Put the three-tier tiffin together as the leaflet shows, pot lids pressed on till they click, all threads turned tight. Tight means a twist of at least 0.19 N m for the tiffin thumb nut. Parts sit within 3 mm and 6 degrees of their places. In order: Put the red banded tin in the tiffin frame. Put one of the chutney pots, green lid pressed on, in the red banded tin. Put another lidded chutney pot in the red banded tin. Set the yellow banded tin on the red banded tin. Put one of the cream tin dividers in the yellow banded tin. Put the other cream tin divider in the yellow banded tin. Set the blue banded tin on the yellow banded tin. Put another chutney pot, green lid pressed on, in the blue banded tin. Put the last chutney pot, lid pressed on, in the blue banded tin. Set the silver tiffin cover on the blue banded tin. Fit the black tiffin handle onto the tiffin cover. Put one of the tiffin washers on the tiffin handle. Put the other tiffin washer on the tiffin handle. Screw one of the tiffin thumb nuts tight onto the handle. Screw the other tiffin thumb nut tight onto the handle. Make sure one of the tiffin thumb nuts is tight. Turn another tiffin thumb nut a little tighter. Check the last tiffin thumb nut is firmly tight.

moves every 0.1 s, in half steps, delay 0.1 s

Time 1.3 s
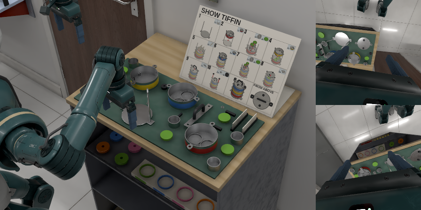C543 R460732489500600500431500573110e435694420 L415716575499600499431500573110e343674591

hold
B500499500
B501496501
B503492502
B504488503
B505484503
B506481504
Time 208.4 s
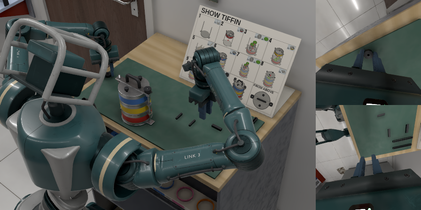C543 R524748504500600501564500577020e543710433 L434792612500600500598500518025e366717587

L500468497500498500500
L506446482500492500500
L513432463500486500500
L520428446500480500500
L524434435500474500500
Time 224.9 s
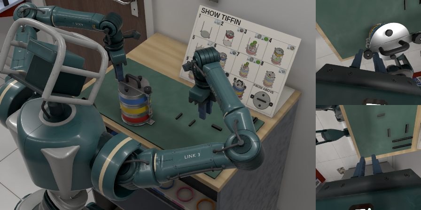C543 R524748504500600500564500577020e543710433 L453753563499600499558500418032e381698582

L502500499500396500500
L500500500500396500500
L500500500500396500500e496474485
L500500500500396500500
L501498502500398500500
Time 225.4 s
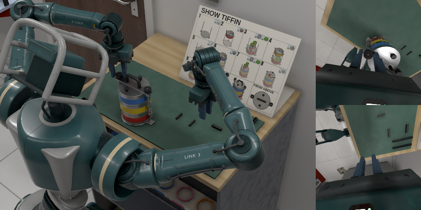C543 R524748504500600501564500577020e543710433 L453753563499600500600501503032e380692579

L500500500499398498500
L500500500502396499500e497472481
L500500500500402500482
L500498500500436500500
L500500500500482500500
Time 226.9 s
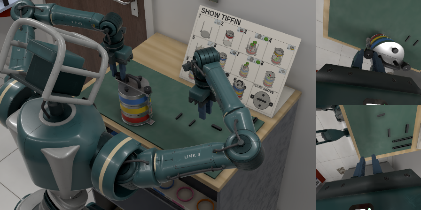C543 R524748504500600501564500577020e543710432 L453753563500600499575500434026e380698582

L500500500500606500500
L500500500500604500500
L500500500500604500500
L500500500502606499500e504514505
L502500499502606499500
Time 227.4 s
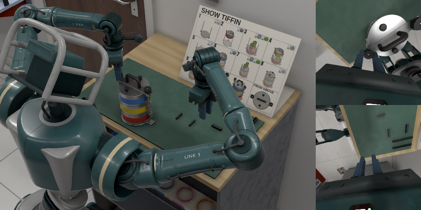C543 R524748504500600501564500577020e543710433 L453753563500600499475499403026e381703584

L502500499502606499500
L502500499500606500500
L502500499502606499500e507514505
L502500499502606499500
L502500499500606500500
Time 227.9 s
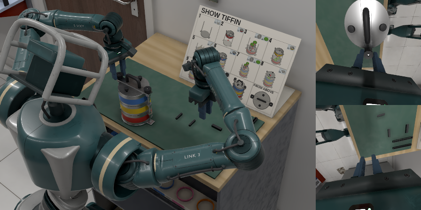C543 R524748504500600501564500577020e543710433 L453753563499600499409499460026e382708586

L502500499500606500500
L502500499500606500500e503512503
L500500500500606500500
L500500500500606500500
L500500500500606500500
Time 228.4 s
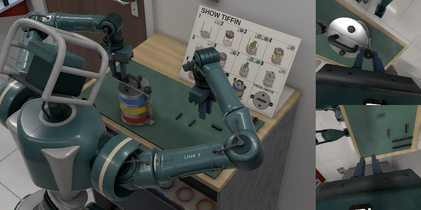C543 R524748504500600501564500577020e543710433 L453753563499600499423500564026e384713587

L500500500502606499500e505514503
L500500500502606499500
L500500500500598500500
L500500500501560502500
L500500500501522502500
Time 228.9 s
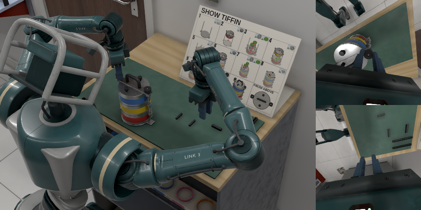C543 R524748504500600501564500577020e543710433 L453753563500600499496501600026e385717588

hold
hold
L500500500500494500510
L500500500500482500506e496490498
L500500500500448500500
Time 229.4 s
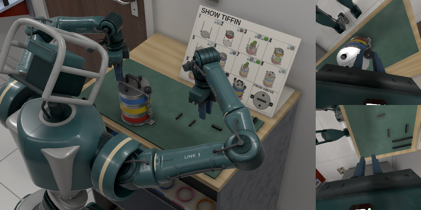C543 R524748504500600500564500577020e543710433 L453754563499600499494501600032e385716588

L500500500500414500500
L498500501500400500500
L498500501500396500500e493482495
L500500500500396500500
L500500500500396500500
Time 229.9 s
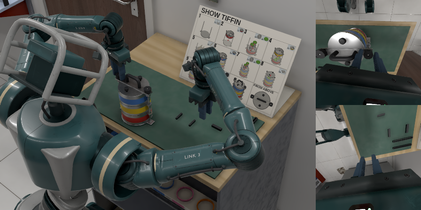C543 R524748504500600501564500577020e543710433 L453754563499600500418500557032e384712587

L500500500500396500500
L500498500500396500500e493480495
L499498498500396500500
L499500498500396500500
L500502500499396498500e495482494
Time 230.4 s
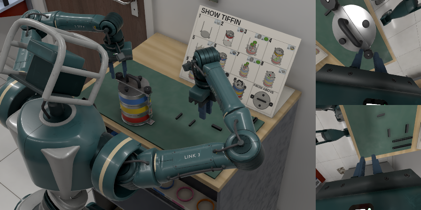C543 R524748504500600501564500577020e543710433 L453753563499600500404499472032e383708586

L500500500499396498500
L500500500500396500500
L500500500500396500500
L500500500500396500500e495478491
L500500500500396500500
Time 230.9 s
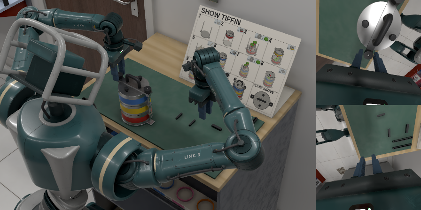C543 R524748504500600500564500577020e543710433 L453754563499600499481499402032e381703584

L502498499500396500500
L500500500500396500500
L500500500500396500500e495476488
L499500498500396500500
L502498499500396500500
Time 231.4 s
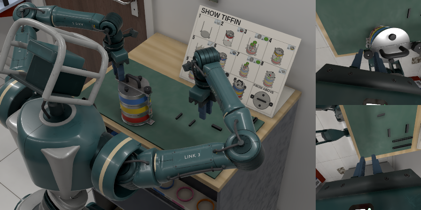C543 R524748504500600501564500577020e543710433 L453753563500600499571500430032e380697582

L500500500500396500500
L501500502500396500500e498474486
L500500500500396500500
L502500499500396500500
L500500500500396500500
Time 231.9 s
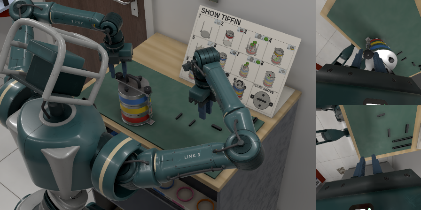C543 R524748504500600501564500577020e543710433 L453753563500600499599500511032e380691578

L500500500500396500500
L500500500500402500482e500472482
L500500500500436500500
L500500500500480500500
L500500500500538500500
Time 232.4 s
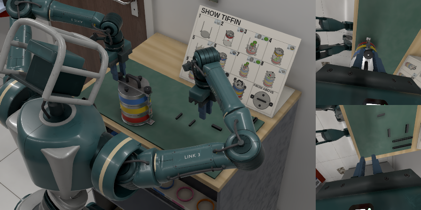C543 R524748504500600501564500577020e543710433 L453754563499600499563501578026e380686575

L500500500500584500500
L500500500500604500500
L500500500500606500500
L500500500500606500500e500520513
L500500500500606500500
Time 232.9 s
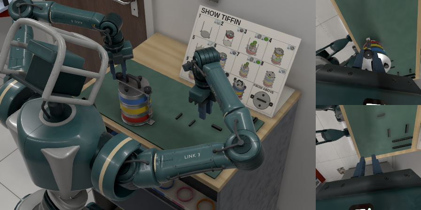C543 R524748504500600501564500577020e543710433 L453754563500600499600500497026e380693579

L500500500500606500500
L500500500500606500500
L500500500500606500500
L500500500500608500500e504518507
L500500500500606500500
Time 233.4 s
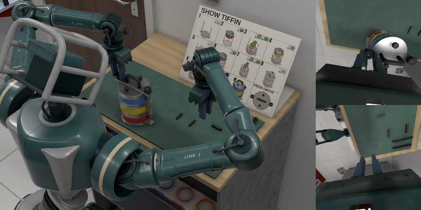C543 R524748504500600500564500577020e543710433 L453754563499600499551499414026e381699583

L500500500500606500500
L500500500500606500500
L502498499500606500500e505514506
L502500499502606499500
L502500499502606499500
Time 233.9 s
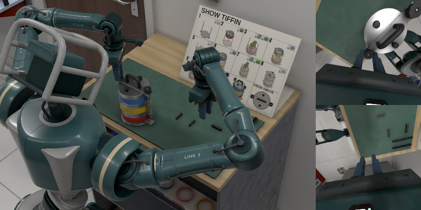C543 R524748504500600501564500577020e543710433 L453754563499600499464499407026e381705585

L502500499500606500500
L502500499500608500500e504514505
L502500499500608500500
L502500499500606500500
L502500499500606500500
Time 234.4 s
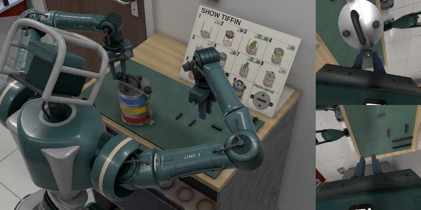C543 R524748504500600500564500577020e543710433 L453754563499600499400499491026e383710587

L502500499502606499500e505512503
L502500499502606499500
L500500500500606500500
L499500498500608500500
L499500498500606500500e504510502
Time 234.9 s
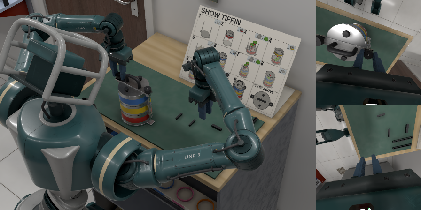C543 R524748504500600501564500577020e543710433 L453754563500600500440500580026e384715588

L500500500500606500500
L500500500500598500500
L500500500500562500500
hold
hold
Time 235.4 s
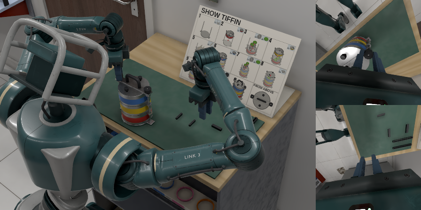C543 R524748504500600501564500577020e543710433 L453754563500600499503501600026e385717588

L500500500500500500500
L500500500500500500510
L500500500500494500506
L500500500500482500500
L500500500500448500500
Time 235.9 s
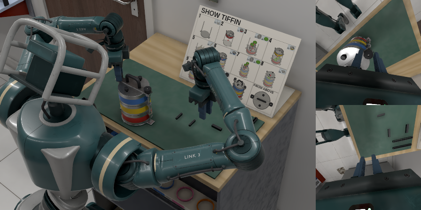C543 R524748504500600501564500577020e543710433 L453754563500600499497501600032e385717588

L500498500500414500500e495482497
L498498501500398500500
L498500501500394500500
L500502500500394500500
L499500498500394500500e493482495
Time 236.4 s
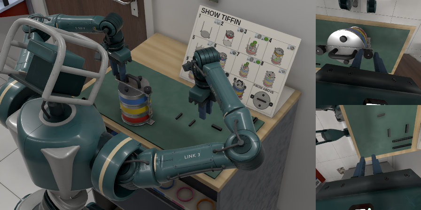C543 R524748504500600500564500577020e543710433 L453754563499600500413499549032e384713588

L499498498500394500500
L500498500499394498500
L500500500499394498500e493482495
L500502500500394500500
L500500500500396500500
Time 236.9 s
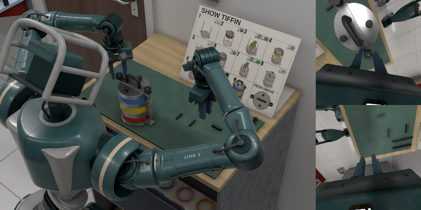C543 R524748504500600501564500577020e543710433 L453754563499600500412499453032e383708586

L500500500500396500500e495482494
L500500500500394500500
L500500500500394500500
L500500500499394498500e494480492
L500500500499394498500
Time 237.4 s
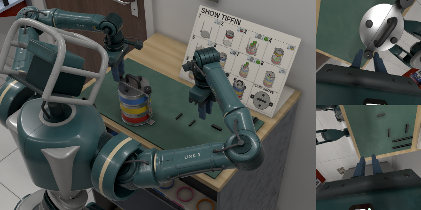C543 R524748504500600501564500577020e543710433 L453754563500600499492499400032e381703584

L499498498500394500500
L502500499500396500500
L502500499500394500500e498476488
L500500500500394500500
L500498500500394500500
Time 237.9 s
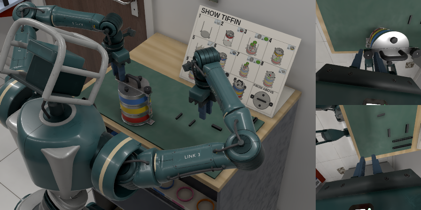C543 R524748504500600501564500577020e543710433 L453754563500600499580500440032e380698582

L500500500500394500500e497476487
L501500502500396500500
L500500500500396500500
L500500500500394500500
L500500500500394500500e499472483
